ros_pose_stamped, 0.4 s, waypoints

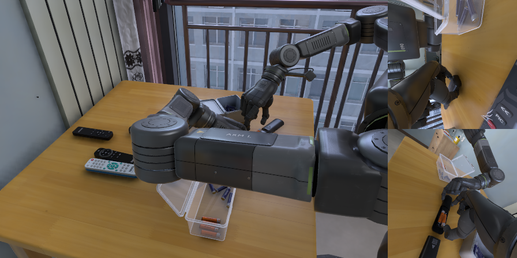R 429 -74 51, 1 21 -98, 8 97 21, 41, tips 16 9 117, 15 86 118, 6 43 74, -10 40 66, -21 38 59. L 430 6 13, -5 -65 -76, 100 -8 0, 17, tips 13 -26 123, 14 -70 125, 7 -45 62, -10 -43 55, -22 -42 51. Base. Camera 54 589 573, 56 -59 -58, -75 -66 -5
right_pose: {position: {x: 0.4285, y: -0.0743, z: 0.0511}, orientation: {x: 0.038, y: 0.994, z: 0.105, w: 0.003}}
right_gripper: {position: 0.0410}
right_thumb: {thumb_x: 0.0155, thumb_y: 0.0086, thumb_z: 0.1169}
right_index: {index_x: 0.0149, index_y: 0.0860, index_z: 0.1180}
right_middle: {middle_x: 0.0058, middle_y: 0.0433, middle_z: 0.0745}
right_ring: {ring_x: -0.0100, ring_y: 0.0398, ring_z: 0.0655}
right_little: {little_x: -0.0215, little_y: 0.0385, little_z: 0.0592}
left_pose: {position: {x: 0.4297, y: 0.0062, z: 0.0128}, orientation: {x: 0.691, y: 0.635, z: -0.253, w: 0.236}}
left_gripper: {position: 0.0169}
left_thumb: {thumb_x: 0.0134, thumb_y: -0.0258, thumb_z: 0.1235}
left_index: {index_x: 0.0144, index_y: -0.0700, index_z: 0.1250}
left_middle: {middle_x: 0.0066, middle_y: -0.0453, middle_z: 0.0624}
left_ring: {ring_x: -0.0099, ring_y: -0.0430, ring_z: 0.0554}
left_little: {little_x: -0.0219, little_y: -0.0418, little_z: 0.0510}
base: {forward: 0.0000, left: 0.0000, turn_left: 0.000}

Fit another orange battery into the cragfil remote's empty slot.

right_pose: {position: {x: 0.4302, y: -0.0749, z: 0.0399}, orientation: {x: 0.037, y: 0.994, z: 0.105, w: 0.003}}
right_thumb: {thumb_x: 0.0147, thumb_y: 0.0084, thumb_z: 0.1168}
right_index: {index_x: 0.0148, index_y: 0.0859, index_z: 0.1180}
right_middle: {middle_x: 0.0058, middle_y: 0.0433, middle_z: 0.0742}
right_ring: {ring_x: -0.0100, ring_y: 0.0398, ring_z: 0.0657}
right_little: {little_x: -0.0210, little_y: 0.0388, little_z: 0.0591}
left_pose: {position: {x: 0.4289, y: 0.0035, z: 0.0066}, orientation: {x: 0.689, y: 0.636, z: -0.255, w: 0.235}}
left_gripper: {position: 0.0014}
left_thumb: {thumb_x: 0.0209, thumb_y: -0.0639, thumb_z: 0.1065}
left_index: {index_x: 0.0224, index_y: -0.0291, index_z: 0.1062}
left_middle: {middle_x: 0.0067, middle_y: -0.0445, middle_z: 0.0630}
left_ring: {ring_x: -0.0100, ring_y: -0.0432, ring_z: 0.0551}
left_little: {little_x: -0.0215, little_y: -0.0418, little_z: 0.0512}
base: {forward: -0.0010, left: 0.0003, turn_left: 0.000}
